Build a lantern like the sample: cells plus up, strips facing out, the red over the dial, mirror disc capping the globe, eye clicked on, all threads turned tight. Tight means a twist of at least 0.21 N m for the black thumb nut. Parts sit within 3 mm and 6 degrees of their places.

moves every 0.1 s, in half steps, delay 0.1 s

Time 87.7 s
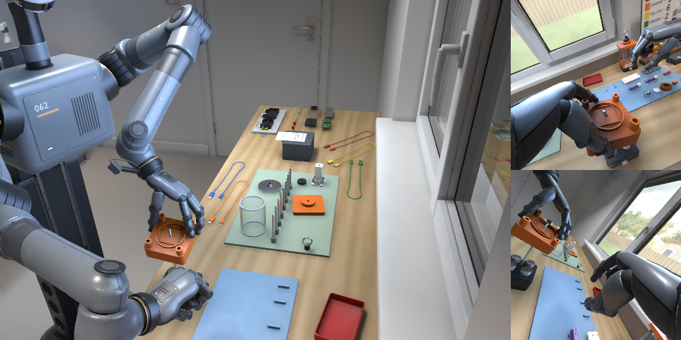C529 R469658398531587539554450568018t517523623i526570625m506544575r487540567e379613417 L450655451496594467402504522089t517505624i528403626m506397625r483401621e458559537

L500512500i502500500m499513500
L500512500i502500500m499513500r500504501
L500510500i502500500m499513500r500504501
L500510500i502500500m499513500r500504501
L500510500i502500500m499513501r500503501
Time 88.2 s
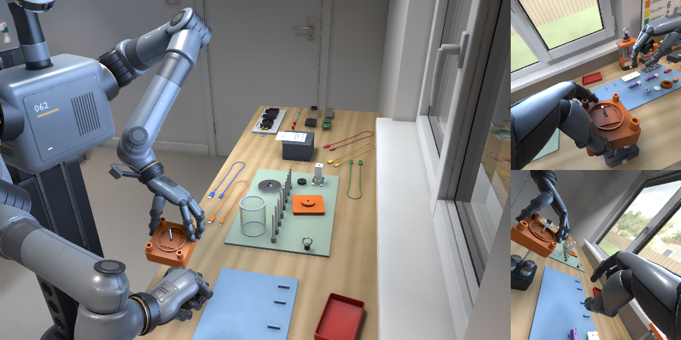C529 R469658398531587539554450568018t517523623i526570625m506544575r487540567e379613417 L450658451496594467402504522089t517505624i528402626m506397625r483401621e458561536

Lt499486502i502500500m499513501r500503501
Li503500500m499513501r500503501
Li503500500m499514500r500503500
Li503500500m499514500r500503500
L501500502i503500500m499514500r499503500
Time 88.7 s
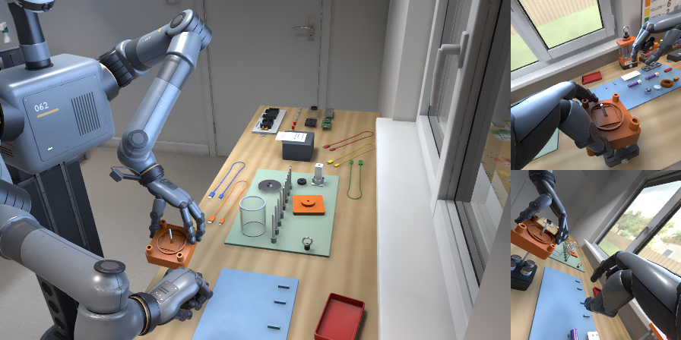C529 R469657398531587539554450568018t517523623i526570625m506544575r487540567e379613417 L450659451496594467402504522089t516505624i528402626m506397625r483401621e458562535

L501510502i503500500m499513500r500504501
L500522500i503500500m499513501r500504501
L500538500i503500500m499513501r500504501
L498552501i503500500m499513501r499503501
L499560503i503500500m499513500r499503501e498534472
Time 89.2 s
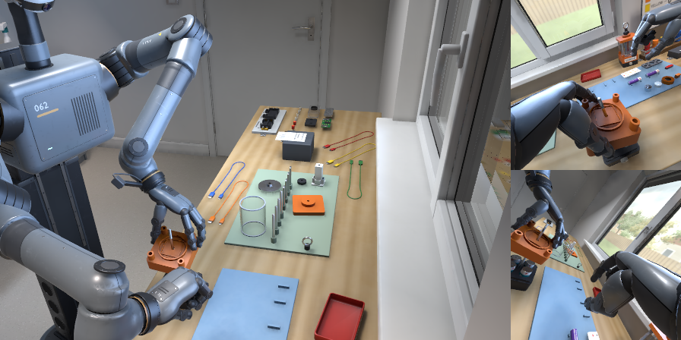C529 R469657398531587539554450568018t517523623i526570625m506544575r487540567e379613417 L450665451496594467402504522089t516505624i528402626m506397626r483401621e459565533

L499560503499500498500i503500500m499513500r499503501
L498558501i503500500m499513500r499503501
L498556501i503500500m499513500r499503501
L501544502i503500500m499513500r499503500
L501528502498500501500i503500500m499513500r499502500
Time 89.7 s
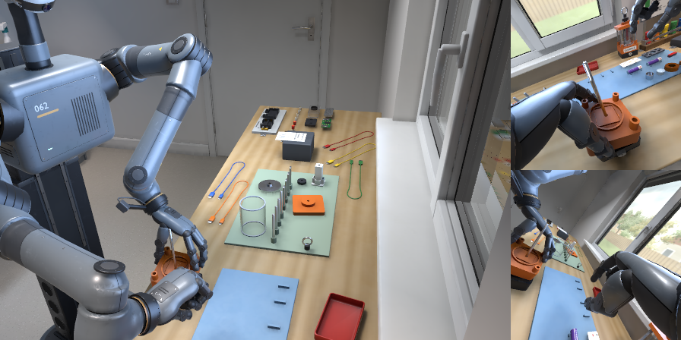C529 R469657398531587539554450568018t517523623i526570625m506544575r487540567e378613417 L450681451497594466402505522090t516505624i528401626m506396625r483401622e459575527

L498516501i503501500m499514500r499502500
Li503502500m499514500r499502500
Li503502500m499514500r499502500
L500504500i503502501m499514501r499502500
Li503502501m499514500r499502500
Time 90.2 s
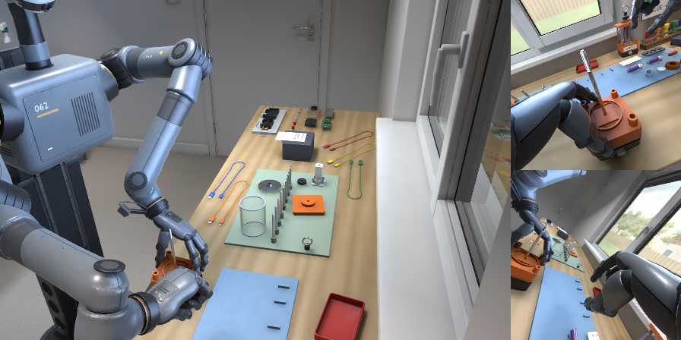C529 R469657398531587539554450568018t517523623i526570625m506544575r487540567e378613417 L450683451497594465402505521090t516505624i528401625m506397625r483402622e459578526

Li503503501m499513500r499502500
Li502503501m499513501r499502500
Li503502501m499513501r499503501
L498504501503500501500i503502501m499513501r499503501
L498504501501498497500i503503501m499513501r499502501
L496504502500498491500i502503501m499513501r499501500
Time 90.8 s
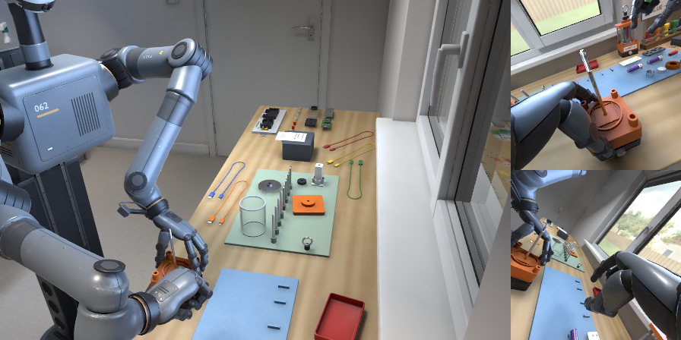C529 R469657398531587539554450568018t517523623i526570625m506544575r487540567e378613417 L450684451498594465402506521091t516505624i528400625m506397625r483402622e459578526

L496504502499498489500i502503501m499513501r499501500
L496502500499498489500i502503501m499513501r499501500
L498504501i502503500m499513500r499502500
L500508500i503503500m499513500r499502500
L500512500i503502500m499513500r499502500
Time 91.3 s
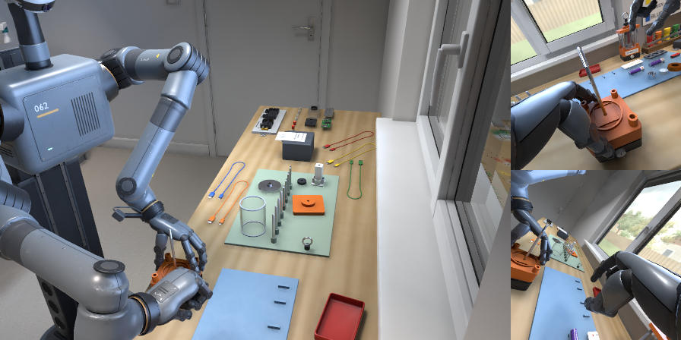C529 R469657398531587539554450568018t517523623i526570625m506544575r487540567e378613417 L449684451506593464403514519090t516505624i528400625m506397626r483402622e457579522

L500500500500500500500i503502500m499512500r498502500
Li503502501m499512501r498502500
Li503501500m499512500r498502500
Li503502500m499512500r498502501
Li502503501m499512501r498503501
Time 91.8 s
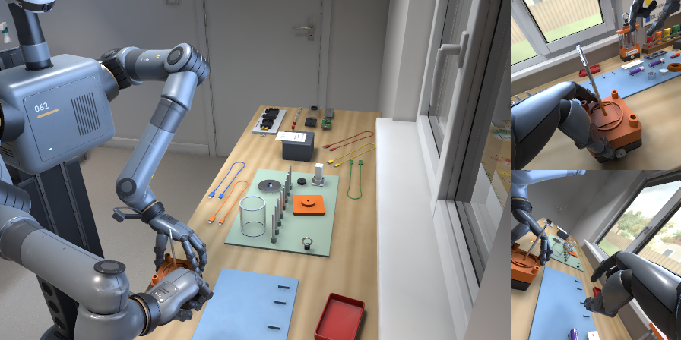C529 R469658398531587539554450568018t517523623i526570625m506544575r487540567e378614417 L449685451506593464403514519091t516506624i528400625m506397625r483402621e457580522

Li502503501m499512501r498503501
Lt500488502i502503501m499510501r499501500
Lt500496501i501501500m500504500
Lt500501500i500498499m500499500r500499500
Lt500501500i500497499r500499500
Lt500501500i500496499m500498500r500497500
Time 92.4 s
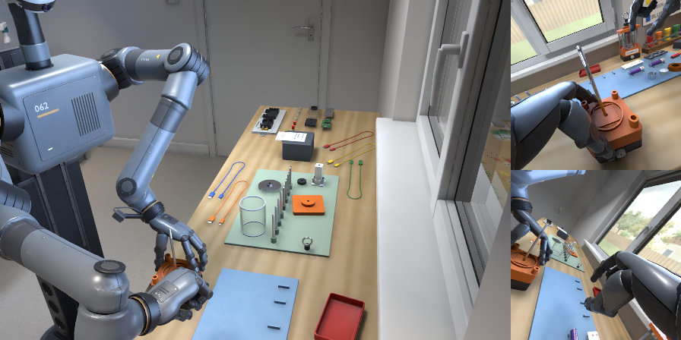C529 R469658398531587539554450568018t517523623i526570625m506544575r487540567e378613417 L449685451506593464403514519093t516508623i528402626m506396625r483402622e457580522

Lt500501500i501495499m500498499r500497500
Lt500505498i501492497m500495497r499493500
Lt500507497i501493497m500494497r499492499
Lt501505498m500497499r499493498
hold
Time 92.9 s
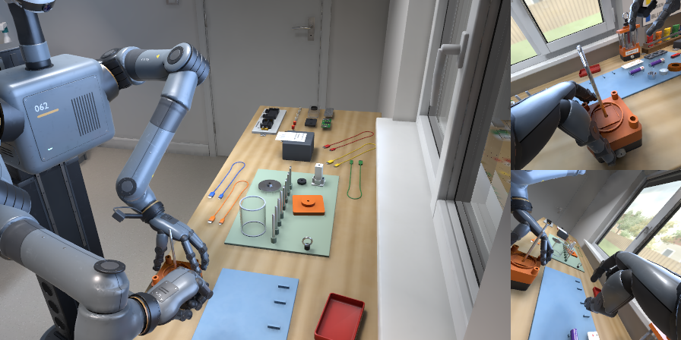C529 R469657398531587539554450568018t517523623i526570625m506544575r487540567e378613417 L449685451506593464403514519096t516514621i529397624m506390623r482393621e457580522

Lt501501500m500501501
Lt500501500
hold
hold
hold
hold
